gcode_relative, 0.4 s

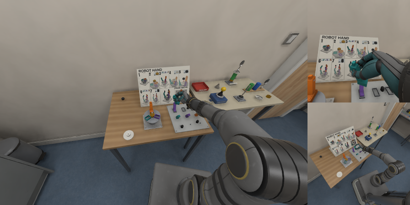R 509 108 185, 28 68 -68, 96 -17 22, 14, tips 13 30 105, 18 57 107, 3 56 108. Base. Head 9 46. Camera 19 171 636, 69 11 -72, 15 -99 0

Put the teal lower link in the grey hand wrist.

G91 G1 X-40.2 Y68.9 Z-2.1 A0.5 B6.7 C22.3 S0.1
